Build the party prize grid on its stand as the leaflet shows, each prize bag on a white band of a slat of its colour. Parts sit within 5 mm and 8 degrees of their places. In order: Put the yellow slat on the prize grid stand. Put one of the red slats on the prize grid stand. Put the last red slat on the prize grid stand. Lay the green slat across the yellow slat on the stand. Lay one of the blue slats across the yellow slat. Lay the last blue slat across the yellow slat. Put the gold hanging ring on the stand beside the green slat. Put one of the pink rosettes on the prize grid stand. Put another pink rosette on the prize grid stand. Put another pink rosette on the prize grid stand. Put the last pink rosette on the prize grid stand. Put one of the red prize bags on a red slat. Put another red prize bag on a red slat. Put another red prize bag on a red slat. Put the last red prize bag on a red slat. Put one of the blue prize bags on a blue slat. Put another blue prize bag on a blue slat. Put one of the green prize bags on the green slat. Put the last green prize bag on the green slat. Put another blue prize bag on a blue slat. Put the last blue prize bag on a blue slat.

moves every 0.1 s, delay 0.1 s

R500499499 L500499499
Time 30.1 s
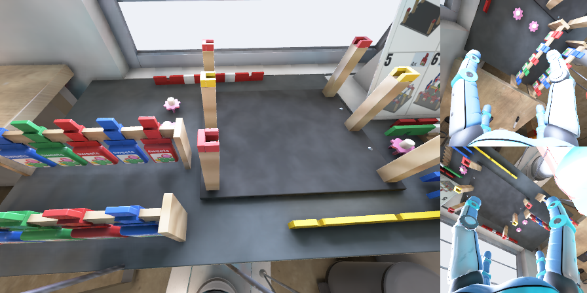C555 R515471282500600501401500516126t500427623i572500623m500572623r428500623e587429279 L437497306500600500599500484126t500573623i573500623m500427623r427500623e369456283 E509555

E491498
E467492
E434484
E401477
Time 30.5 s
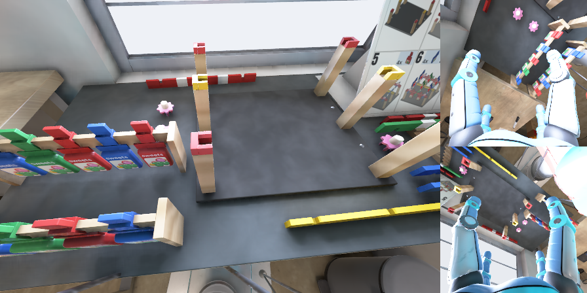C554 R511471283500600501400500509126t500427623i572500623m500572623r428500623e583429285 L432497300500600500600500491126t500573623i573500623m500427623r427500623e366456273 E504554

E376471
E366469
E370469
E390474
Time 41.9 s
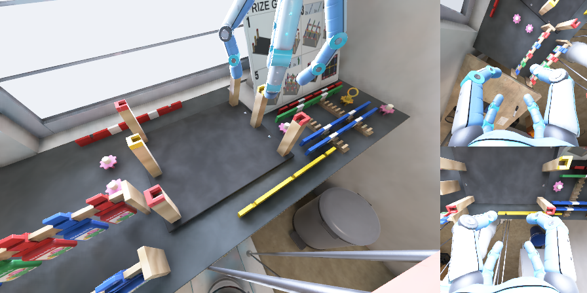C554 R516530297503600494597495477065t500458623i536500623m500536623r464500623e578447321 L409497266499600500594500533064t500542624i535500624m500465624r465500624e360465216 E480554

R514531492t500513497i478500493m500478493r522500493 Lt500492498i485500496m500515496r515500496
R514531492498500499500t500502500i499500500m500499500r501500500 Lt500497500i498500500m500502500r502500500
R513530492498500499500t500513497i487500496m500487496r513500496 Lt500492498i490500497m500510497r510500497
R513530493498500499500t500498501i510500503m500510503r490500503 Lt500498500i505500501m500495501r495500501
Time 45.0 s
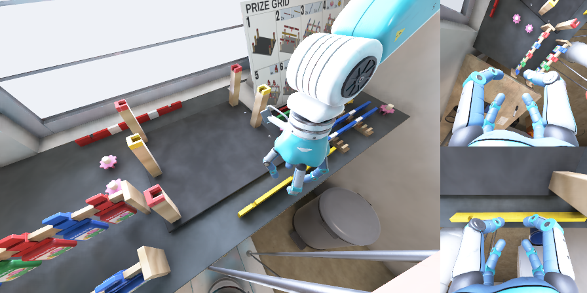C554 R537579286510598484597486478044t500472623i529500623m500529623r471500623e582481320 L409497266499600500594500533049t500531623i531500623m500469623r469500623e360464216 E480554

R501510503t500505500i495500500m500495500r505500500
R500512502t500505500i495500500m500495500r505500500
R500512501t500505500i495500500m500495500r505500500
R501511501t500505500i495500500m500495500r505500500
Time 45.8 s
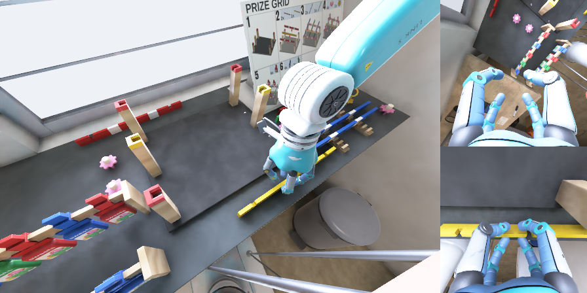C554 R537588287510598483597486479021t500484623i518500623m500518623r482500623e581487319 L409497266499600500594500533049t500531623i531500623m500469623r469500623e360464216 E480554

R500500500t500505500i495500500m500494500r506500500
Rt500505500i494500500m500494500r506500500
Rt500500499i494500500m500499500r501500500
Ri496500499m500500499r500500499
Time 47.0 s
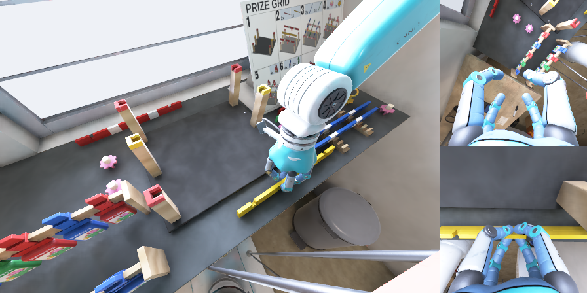C554 R537588287510598483597486479008t500490623i510500623m500512623r488500623e580487319 L409497266499600500594500533049t500531623i531500623m500469623r469500623e360464216 E480554

R500467500
R499457498
R492448495e501464506
R483445492501500501500e492466505
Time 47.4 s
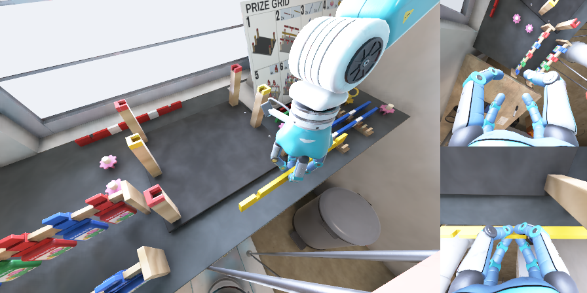C554 R536573287510598484597486479008t500490623i510500623m500512623r488500623e583478321 L409497266499600500594501533049t500531623i531500623m500469623r469500623e360464216 E480554

R472450487503500501500e479472506
R463456484504500502500e466479505
R456462488504500502500
R453465496504500502500
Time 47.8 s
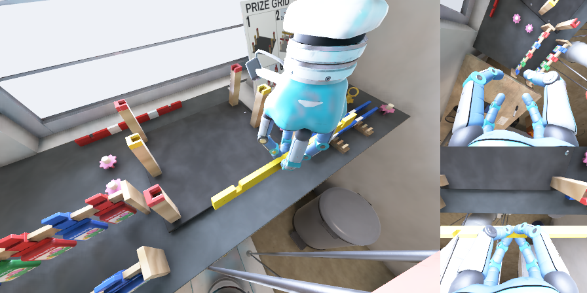C554 R523552282507599488597490478008t500490622i510500623m500512623r488500623e574465323 L409497266499600500594501533049t500531623i531500623m500469623r469500623e360464216 E480554

R453468511504501503500
R456470525504501503500
R461472536504500503500
R465476542504500503500
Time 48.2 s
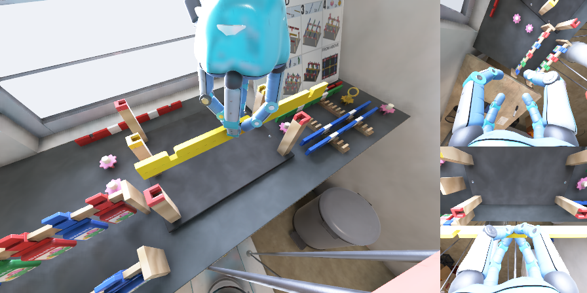C554 R503539289504600494597495477008t500490622i510500623m500512623r488500623e561457323 L409497266499600500594501533049t500531623i531500623m500469623r469500623e360464216 E480554

R466486545503500503500e489493498
R469499543503500502500
R479518530
R490533515502501501500
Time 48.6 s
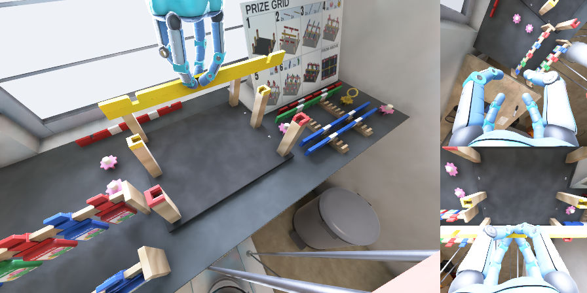C554 R489536308501600499597499476008t500490622i510500623m500512623r488500623e556455322 L409497266499600500594501533049t500531623i531500623m500469623r469500623e360464216 E480554

R497530505
R500520500
R500510499
R500504499
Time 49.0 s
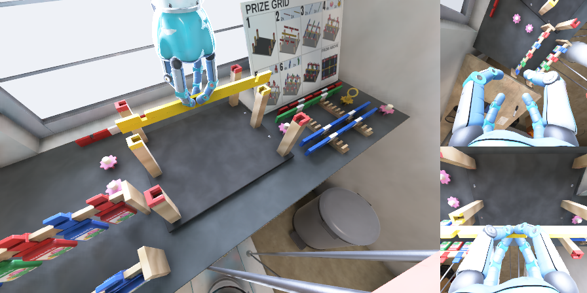C554 R487548310500600500597500476008t500490622i510500623m500512623r488500623e553463322 L409497266499600500594500533049t500531623i531500623m500469623r469500623e360464216 E480554

hold
R501499499
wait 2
R501500500
R501502500500499499500
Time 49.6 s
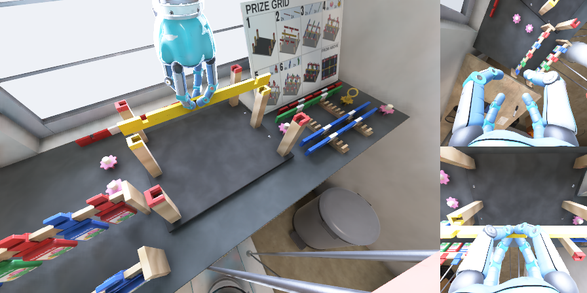C554 R487549310500600500597500476008t500490622i510500623m500512623r488500623e553464322 L409497266499600500594500533049t500531623i531500623m500469623r469500623e360464216 E480554

R500504501
R500504501499500499500i474500480m499473481
R500504501499500499500m499473481
R500504501m499473481
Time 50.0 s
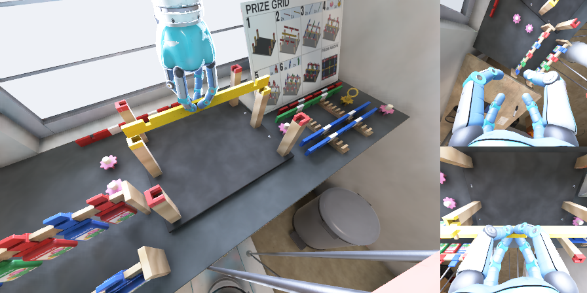C554 R488551311501600499597498476008t500491622i510500622m500512623r488500623e552465322 L409497266499600500594500533049t500531623i531500623m500469623r469500623e360464216 E480554

R500504501500500499500m499473481
R501504501500500499500m499473481
R501504500500500499500m499473481
R500504500m499473481
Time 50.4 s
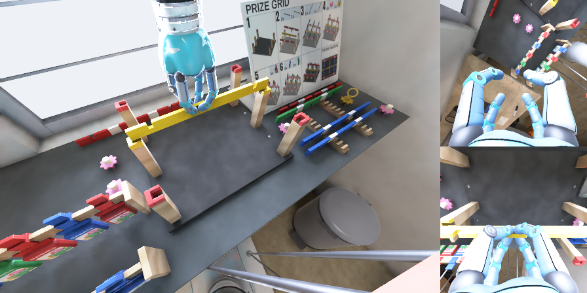C554 R488553312503600499597497477008t500491622i510500622m500512623r488500623e551467322 L409497266499600500594500533049t500531623i531500623m500469623r469500623e360464216 E480554

R500504499t500518489m499473481
R500505499m499473481
R500505499m499473481
R500504499m499473481
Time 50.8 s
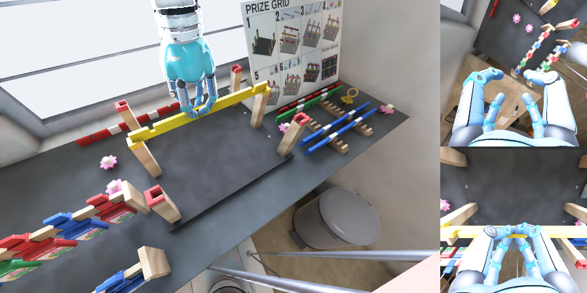C554 R488556312503600499597497477008t500490623i510500622m500512623r488500623e550469321 L409497266499600500594500533049t500531623i531500623m500469623r469500623e360464216 E480554

R501504500m499473480
R500499499m498473481
Rm498473481
R500499500m498473481
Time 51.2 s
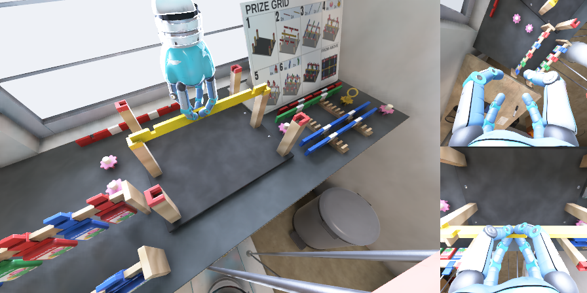C554 R487557312503600499597497477008t500491623i510500622m500512623r488500623e550469321 L409497266499600500594500533049t500531623i531500623m500469623r469500623e360464216 E480554

Rm498473481
Rm498473481
Rm498473481
Ri474500481m498474482r526500483
R501499500t500509495i487500492m499486493r513500493
Rt500499500i501500500m500500501r500500501
Rt500498500i502500500m500502500r498500500
Rt500497500i503500500m500503500r497500500
Rt500497500i503500500m500503499r497500499
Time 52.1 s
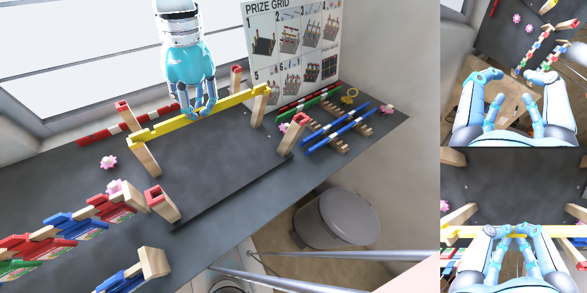C554 R488556312503600499597497477012t500488623i512500623m500513624r487500624e550469321 L409497266499600500594500533049t500531623i531500623m500469623r469500623e360464216 E480554

R500499499t500491500i509500500m500508499r492500499
Rt500490499i510500500m500509499r490500499
Rt500493500i507500500m500506500r494500500
Rt500498500i502500500m500502500r498500500 Li501500500r499500500
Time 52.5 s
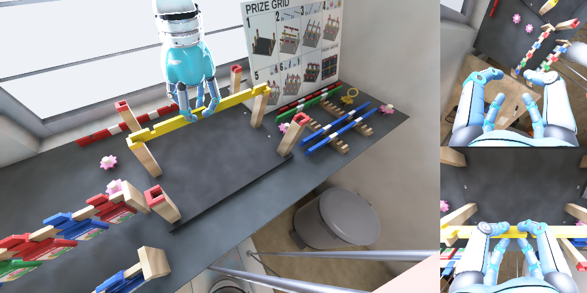C554 R488557312503600499597497477026t500480623i519500623m500520623r480500622e550469321 L409497266499600500594500533049t500531623i531500623m500469623r469500623e360464216 E480554

R500493499t500492501i508500501m500508501r493500501 L501502504500498500500t500502500i502500500m500498501r498500500
R501484499t500491500i509500500m500509500r492500500 L502508510501495501500e501498507
R505474503t500493500i508500500 L504517520502491501500m500499500e503502513
R512467508m500504500r496500500 L505524529503487501500e507511522
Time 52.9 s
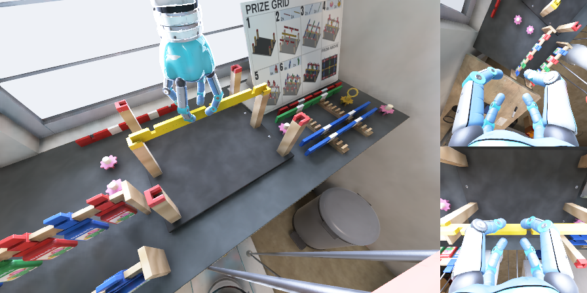C554 R488554312503600499597497477042t500472623i526500623m500527623r473500623e551468321 L409499269499600501593501536051t500532623i532500623m500468623r468500623e361465218 E480554

R525469517500500501500 L506531536503483502500
R538474528 L507535542504480502500
R546479533500500501500 L508538545504479502500
R548479533 L508539546504479501500
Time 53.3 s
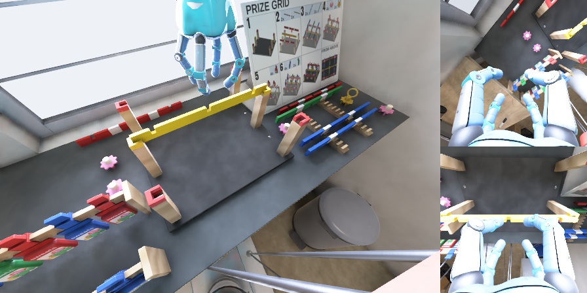C554 R498542319502600499597497476048t500469623i530500623m500531623r470500623e564459323 L412512284497600505582500558052t500533623i533500623m500468623r467500623e365472229 E480554

R547479533501500501500 L508539546505479501500
R546479533 L508539545505479501500
R544481531500500501500 L508539545506479501500
R539484527e532488489 L507539545506479500500
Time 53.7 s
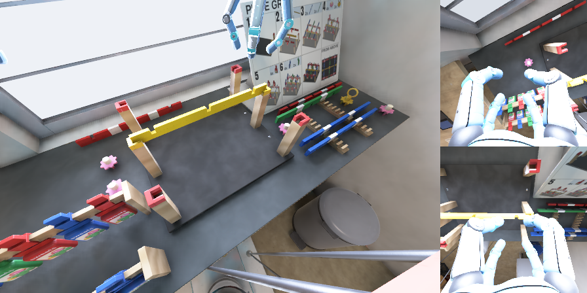C554 R519533334501600500597499476048t500469623i531500623m500531623r470500623e585453321 L415530305494599509560497580052t500533623i533500623m500468623r467500623e374483243 E480554

R529487521e523491491 L507542542505480500500
R520489514501499500500e515496494 L506546538505482500500
R512494508e509497496 L505551531505486500500
R505497502500500500500e502499499 L504554522504490500500
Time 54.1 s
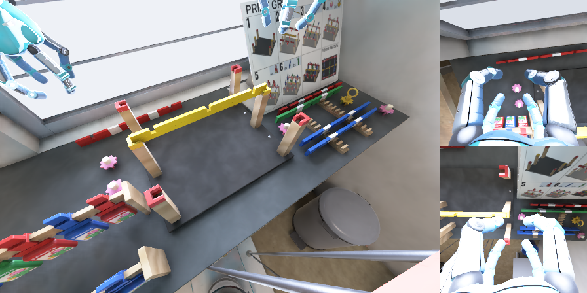C554 R532527344500600500597500477048t500469623i531500623m500531623r470500623e596450317 L419548324491599513533490594052t500533623i533500623m500468623r467500623e388492253 E480554

L502553513503493500500
L500548506502496500500
L500538501
L501525500
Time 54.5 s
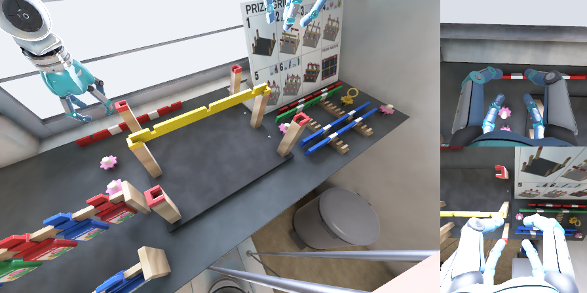C554 R533527344500600500597500477048t500469623i531500623m500531623r470500623e597449316 L420571331490598516522487597052t500533623i533500623m500468623r467500623e400502257 E480554

L500513499
L500505499
hold
hold
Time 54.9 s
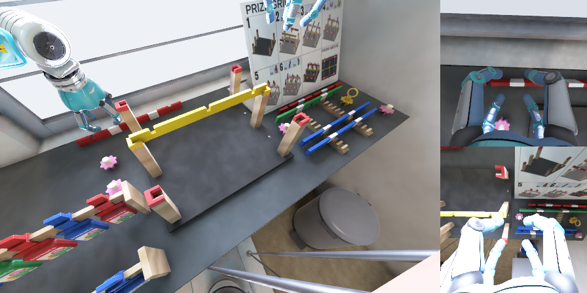C554 R533527344500600500597500477048t500469623i531500623m500531623r470500623e597449316 L420579332490598516522487597052t500533623i533500623m500468623r467500623e404505257 E480554

hold
L500499499t500498500i499500500r501500500
L502501499t500494500i495500500m500505500r505500500
L504503498
L506506498t500494500i495500500r505500500
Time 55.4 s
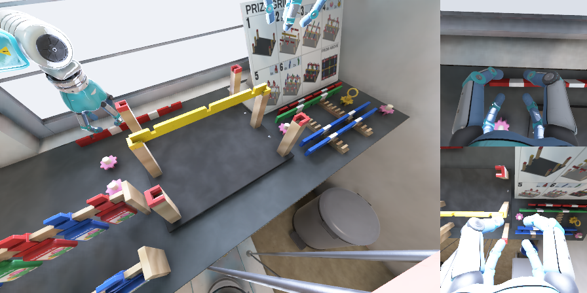C554 R533527344500600500597500477048t500469623i531500623m500531623r470500623e597449316 L420580332490598516522486597046t500529623i531500623m500470623r469500623e404506257 E480554

L505508498t500494500i495500500m500505500r505500500
L504510498t500494500i495500500m500505500r505500500
L502510498t500494500i495500500m500505500r505500500
L501509498t500494500i495500500m500505500r505500500
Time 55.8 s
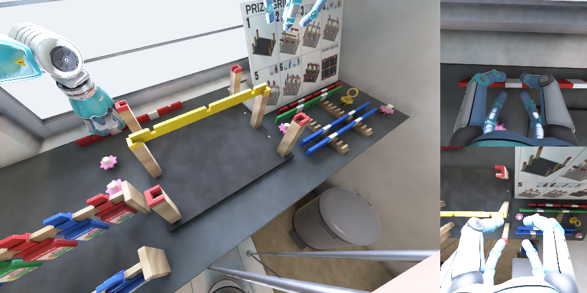C554 R533527344500600500597500477048t500469623i531500623m500531623r470500623e597449316 L422584331490598516522486597033t500522623i525500623m500475623r475500623e406507257 E480554

L500507499t500494500i495500500m500505500r505500500
L501505500t500494500i495500500m500505500r505500500
L501502499t500494500i495500500m500505500r505500500
L500500499t500494500i495500500m500505500r505500500
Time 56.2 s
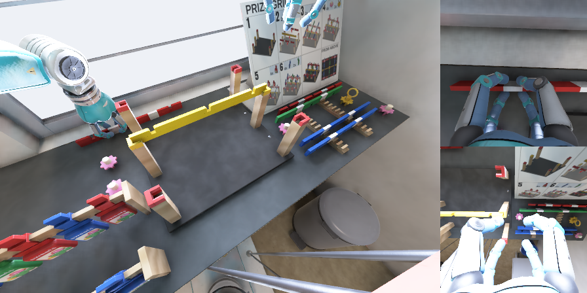C554 R533527344500600500597500477048t500469623i531500623m500531623r470500623e596449316 L422588331490598516522486597021t500515624i519500623m500481623r481500623e409509257 E480554

Lt500494500i494500500m500505500r506500500
Li494500500m500505500r506500500
Lt500500499i494500500m500500499r501500500
L500499499i494500499m500500499r500500499
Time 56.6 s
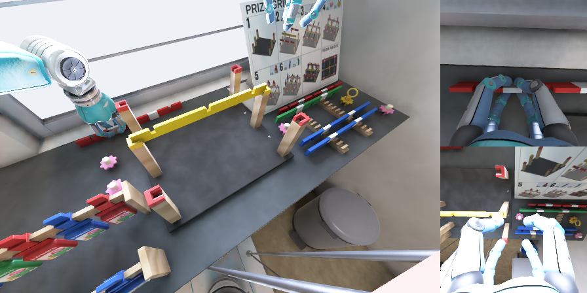C554 R533527344500600500597500477048t500469623i531500623m500531623r470500623e596449316 L422588331490598516522486597013t500511625i513500624m500484624r485500624e409509257 E480554

Li494500500
Lt500490496i490500495m500512495r514500494
Lt500483491i481500487m500522488r524500487
Lt500479487i474500479m500529481r531500480
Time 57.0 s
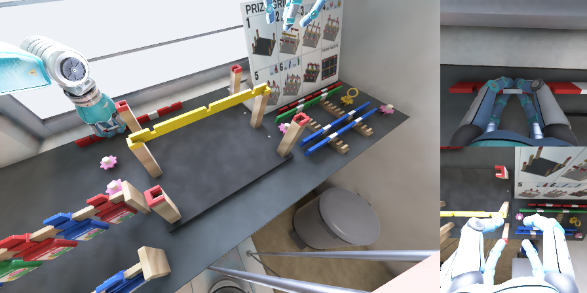C554 R533527344500600500597500477048t500469623i531500623m500531623r470500623e596449316 L422588331490598516522486597011t500509623i509500624m500485623r486500623e409509257 E480554

hold
L500497499
L500490500
L500481500
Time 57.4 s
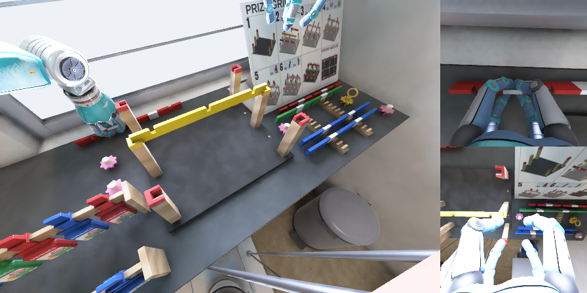C554 R533527344500600500597500477048t500469623i531500623m500531623r470500623e596449316 L422588331490598516522486597008t500508623i508500622m500486622r487500623e409509257 E480554

L501470500
L501460500
L502451499
L504445498
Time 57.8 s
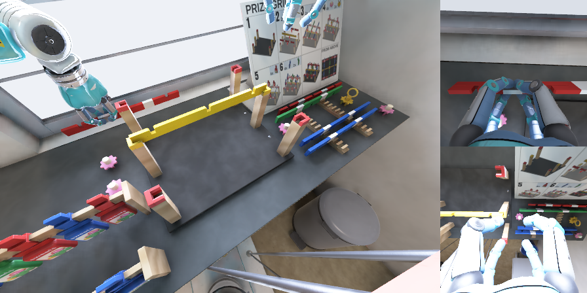C554 R533527344500600500597500477048t500469623i531500623m500531623r470500623e597449316 L422574331490598516522486597008t500508623i508500622m500486622r487500623e402504257 E480554

L512445493499500499500
L521449488498500499500
L532458481497500499500e497491502
L540469476497500498500
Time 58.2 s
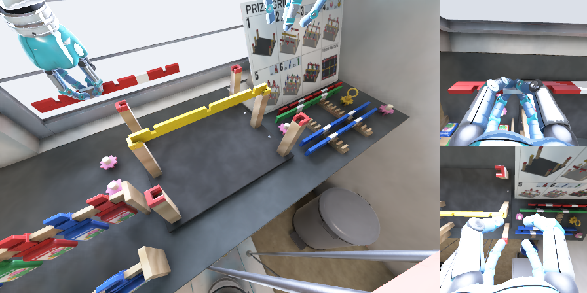C554 R533527344500600500597500477048t500469623i531500623m500531623r470500623e597449316 L429551327490598515522488597008t500508623i509500622m500486622r487500623e395495257 E480554

L546481472497500498500m499527482
L548490470496501499500m499527482
L549495470496501499500m498527482
L550496470497500498500m498527482
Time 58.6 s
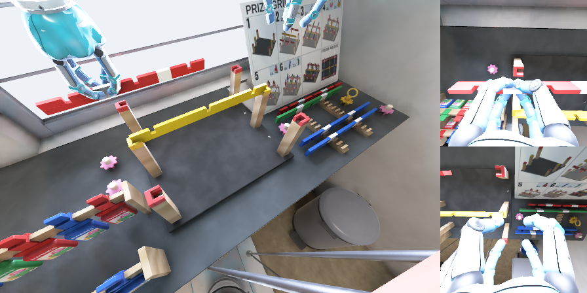C554 R533527344500600500597500477048t500469623i531500623m500531623r470500623e597449316 L448545314492599510523492597008t500508623i509500622m500486622r487500623e398496259 E480554

L550497469497500498500m498527482
L550497469496500498500m498527482r529499480e522501511
L549497469496501498500t499482488m498527482r529499480e523494514
L549496470497501498500t499482488i475499481m498527482r529499480e525492514
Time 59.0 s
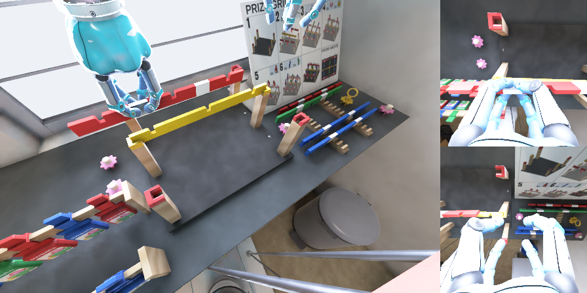C554 R533527344500600500597500477048t500469623i531500623m500531623r470500623e596449316 L469544301494600505523497597008t500508623i509500622m500486622r487500623e407498263 E480554

L549496469497500498500t499482488i475499481m498527482r529499480e529498511
L547497470497500498500t499482488i475499481m498527482r529499480e531497511
L540502475497500498500t499482488i475499481m498527482r529499480e528495509
L531507481t499482488i475499481m498527482r529499480e523500505
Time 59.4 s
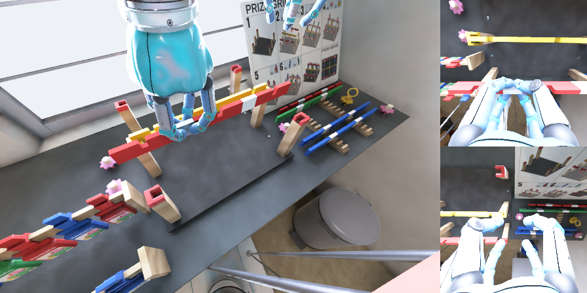C554 R533527344500600500597500477048t500469623i531500623m500531623r470500623e596449316 L490543287497600500524501597008t500508623i509500622m500486622r487500623e420496268 E480554

L518511488499500499500t499482488i475499481m498527482r529499479
L507513495t499482488i475499481m498527482r529499479
L501508499t499482488i475499481m498527482r529499480
L500503499t499482488i475499481m497527482r529499480
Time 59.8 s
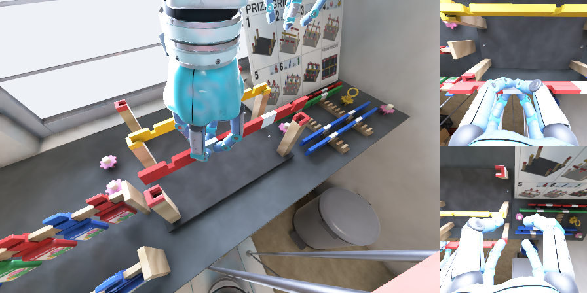C554 R533527344500600500597500477048t500469623i531500623m500531623r470500623e597449316 L496548283498600499524502597008t500508623i509500622m500486622r487500623e426497269 E480554

Lt499482488i475499481m497527482r529499479
Lt499482488i475499481m497527482r529499479
Lt499482488i475499481m497527482r529499479
Lt499482488i475499481m497527482r529499479
Lt499482488i475499481m497527482r529499479
Lt499482488i475499481m497527482r529499479
L500499499t499482488i475499481m497527482r529499479
L500501498t499482488i475499481m497527482r529499479
L500502496t499482488i475499481m497527481r529499479
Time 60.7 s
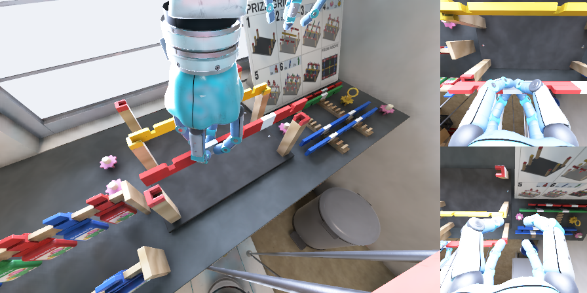C554 R533527344500600500597500477048t500469623i531500623m500531623r470500623e597449316 L496549283498600499524502597008t500508623i509500622m500486622r487500623e426498269 E480554

L501503495501500499500t499482488i475499481m497527481r529499479
L501503496t499482488i475499481m497527481r529499479
L500503496501500499500t499482489i476499481m497527482r529499479
L500504496t499482489i476499481m497527482r529499479
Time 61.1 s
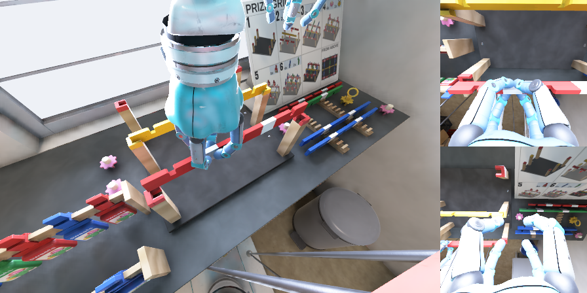C554 R533527344500600500597500477048t500469623i531500623m500531623r470500623e597449316 L496551282499600499524501597008t500508623i509500622m500486622r487500623e426499268 E480554

L500504495501500500500t499482488i476499481m497527481r529499479
L500503496t499482488i475499481m497527482r529499479
L500503496501501499500t499482488i476499481m497527481r529499479
L500504497501500499500t499482488i476499481m496527481r529499479
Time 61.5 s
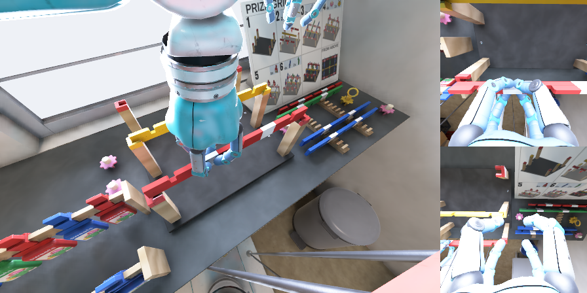C554 R533527344500600500597500477048t500469623i531500623m500531623r470500623e597449316 L496553280499600500524500597008t500508623i509500622m500486622r487500623e425500267 E480554

L500504498t499482489i476499482m496527482r529499479
L501505499t499482489i476499482m496527482r529499479
L500499499t499482489i476499482m496527483r529499479
L500498499t499482488i476499481m496526482r529499479
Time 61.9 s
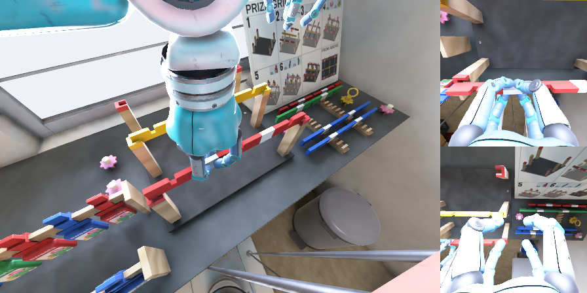C554 R533527344500600500597500477048t500469623i531500623m500531623r470500623e597449316 L496554280500600501524499597008t500508623i509500622m500487622r487500623e425501267 E480554

Lt499482489i476499482m496527482r529499479
Lt499482489i476499482m496527482r529499479
Lt499482489i476499482m496527482r529499479
Lt499482488i476499482m496527482r529499479
L501497499t499482488i476499482m496527482r529499479
L501492499t499482489i476499482m496527482r529499479
